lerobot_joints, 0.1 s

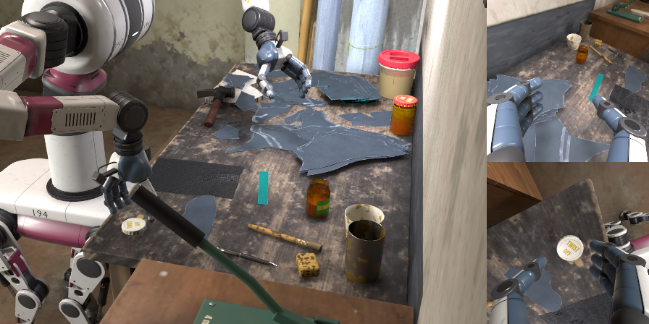R joints 96 88 83 141 72 77 74, 376 -349 52, 0 0 -100, -94 33 0, 71, tips 0 -44 145, 23 42 147, 0 45 146, -23 42 147. L joints 151 35 25 122 140 -14 -120, 625 97 187, 51 -64 -57, -78 -62 0, 79, tips 0 49 145, 23 -48 147, 0 -47 147, -23 -48 147. Torso joints 104. Camera 883 -1345 771, -22 85 -48, 97 26 1
{"right_j1.pos": 95.8, "right_j2.pos": 88.4, "right_j3.pos": 82.5, "right_j4.pos": 141.5, "right_j5.pos": 72.0, "right_j6.pos": 76.8, "right_j7.pos": 74.5, "right_grip.pos": 57, "right_thumb_x.pos": 0.0, "right_thumb_y.pos": -44.5, "right_thumb_z.pos": 144.5, "right_index_x.pos": 23.0, "right_index_y.pos": 42.1, "right_index_z.pos": 146.6, "right_middle_x.pos": 0.0, "right_middle_y.pos": 44.5, "right_middle_z.pos": 146.5, "right_ring_x.pos": -23.0, "right_ring_y.pos": 42.5, "right_ring_z.pos": 146.8, "left_j1.pos": 151.1, "left_j2.pos": 35.1, "left_j3.pos": 25.1, "left_j4.pos": 122.4, "left_j5.pos": 140.2, "left_j6.pos": -14.3, "left_j7.pos": -119.5, "left_grip.pos": 63, "left_thumb_x.pos": 0.0, "left_thumb_y.pos": 49.2, "left_thumb_z.pos": 144.8, "left_index_x.pos": 23.0, "left_index_y.pos": -47.7, "left_index_z.pos": 146.6, "left_middle_x.pos": 0.0, "left_middle_y.pos": -47.4, "left_middle_z.pos": 146.6, "left_ring_x.pos": -23.0, "left_ring_y.pos": -48.1, "left_ring_z.pos": 146.7, "t1.pos": 104.0}

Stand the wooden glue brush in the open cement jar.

{"right_j1.pos": 98.4, "right_j2.pos": 87.6, "right_j3.pos": 84.5, "right_j4.pos": 141.0, "right_j5.pos": 75.9, "right_j6.pos": 79.6, "right_j7.pos": 73.9, "right_grip.pos": 56, "right_thumb_x.pos": 0.0, "right_thumb_y.pos": -45.9, "right_thumb_z.pos": 144.5, "right_index_x.pos": 23.0, "right_index_y.pos": 42.4, "right_index_z.pos": 146.7, "right_middle_x.pos": 0.0, "right_middle_y.pos": 43.4, "right_middle_z.pos": 146.5, "right_ring_x.pos": -23.0, "right_ring_y.pos": 43.0, "right_ring_z.pos": 146.8, "left_j1.pos": 151.0, "left_j2.pos": 35.1, "left_j3.pos": 25.1, "left_j4.pos": 122.4, "left_j5.pos": 140.2, "left_j6.pos": -14.3, "left_j7.pos": -119.5, "left_grip.pos": 63, "left_thumb_x.pos": 0.0, "left_thumb_y.pos": 50.2, "left_thumb_z.pos": 144.6, "left_index_x.pos": 23.0, "left_index_y.pos": -48.0, "left_index_z.pos": 146.6, "left_middle_x.pos": 0.0, "left_middle_y.pos": -47.8, "left_middle_z.pos": 146.6, "left_ring_x.pos": -23.0, "left_ring_y.pos": -48.4, "left_ring_z.pos": 146.7, "t1.pos": 103.9}
